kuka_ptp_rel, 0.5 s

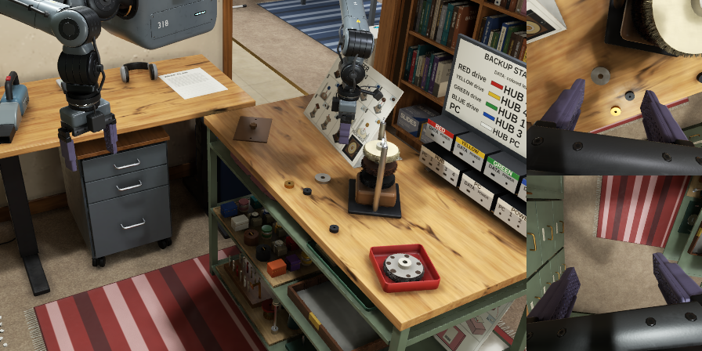R joints 16 110 -20 130 -75 13 125, 300 -463 394, 0 0 -100, 0 100 0, 94. L joints 90 55 -120 103 -61 -6 -9, 433 331 194, 0 0 -100, 57 -82 0, 72. Torso joints 671. Base. Camera 1340 -1089 1099, -55 64 -54, 74 67 3

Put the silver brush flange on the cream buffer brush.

R: PTP_REL {A1 -0.19, A2 -0.23, A3 -0.22, A4 -0.03, A5 0.19, A6 -0.41, A7 0.01}
L: PTP_REL {A1 -16.18, A2 -4.66, A3 -3.90, A4 -7.40, A5 16.16, A6 -8.11, A7 -3.43}
SET_torso({t1 2.6})
